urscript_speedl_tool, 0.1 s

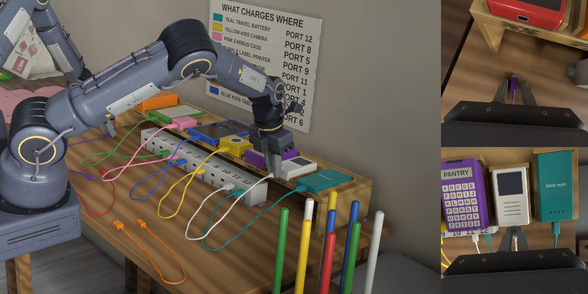R 166 573 1365, 19 97 16, 64 0 -77, 11. L -339 679 1885, 32 87 38, 77 0 -64, 28. Base. Camera 696, 2 35 94, 100 -5 0

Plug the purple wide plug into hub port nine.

speedl(in_tool([0.000, 0.000, 0.000, 0.00, 0.00, 0.00]), a=5) # right
rq_move(254) # right
speedl(in_tool([0.000, 0.000, 0.000, 0.00, 0.00, 0.00]), a=5) # left
rq_move(255) # left
set_base([0.000, 0.000, 0.00])
